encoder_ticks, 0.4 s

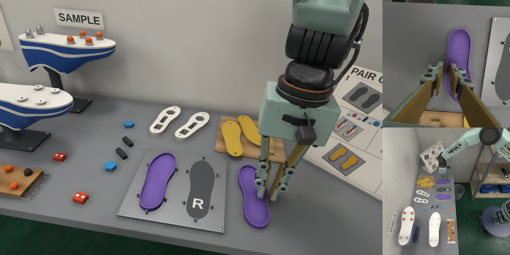R joints 27 59 79 0 42 160, 861 -416 29, 0 0 -100, 12 99 0, 16. Torso joints 166. Camera 444 -264 453, 82 7 -56, 13 -99 7
2351,2723,2942,2050,2527,3867,16,166

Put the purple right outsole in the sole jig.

2351,2725,2941,2050,2525,3866,0,166
